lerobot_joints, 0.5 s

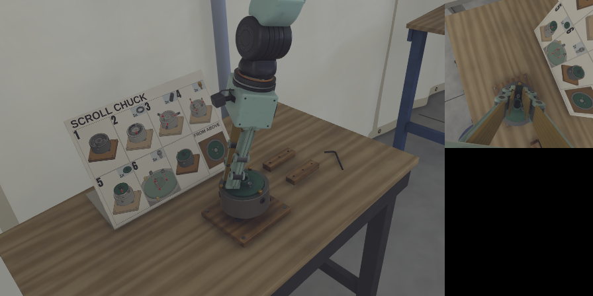R joints 60 37 121 41 12 109, 424 -602 993, 23 -12 -97, -50 -87 -1, 22. Torso joints 223. Camera 922 -4 1597, -52 -65 -56, -75 66 -8
{"j1.pos": 60.4, "j2.pos": 37.2, "j3.pos": 121.1, "j4.pos": 41.4, "j5.pos": 11.8, "j6.pos": 109.5, "grip.pos": 12, "t1.pos": 222.6}

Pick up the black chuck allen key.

{"j1.pos": 60.8, "j2.pos": 36.0, "j3.pos": 121.2, "j4.pos": 40.4, "j5.pos": 12.9, "j6.pos": 109.8, "grip.pos": 9, "t1.pos": 222.6}
